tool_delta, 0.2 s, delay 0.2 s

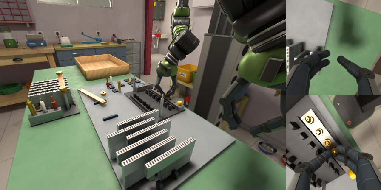R 114 287 560, 5 100 0, 100 -5 4, 10, tips 0 -13 145, 12 15 146, -12 14 146. L 205 170 201, 0 100 0, 66 0 -75, 16, tips 0 17 145, 12 -16 146, -12 -16 146. Base. Camera 348, 1 47 88, 100 -2 0

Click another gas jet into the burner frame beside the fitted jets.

R501521487505500500514t500492500i500505500m500508500 L500500500500500500501t500500500i500500500m500500500 B500500500
